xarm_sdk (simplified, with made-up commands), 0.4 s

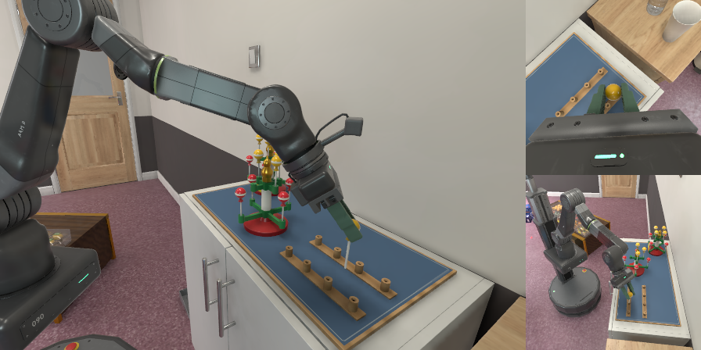R 783 -50 159, 59 -4 -80, -6 -100 0, 25. Base. Camera 679 -455 378, -10 94 -32, 99 11 2
arm.set_servo_cartesian([783.5, -49.7, 159.1, 179.9, -36.5, -3.7])
arm.set_gripper_position(197)
base.move(0.0, 0.0, 0.0)

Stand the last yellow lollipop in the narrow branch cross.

arm.set_servo_cartesian([723.9, 22.8, 189.1, 179.6, -36.6, 1.9])
arm.set_gripper_position(171)
base.move(-0.2, -0.1, 0.0)
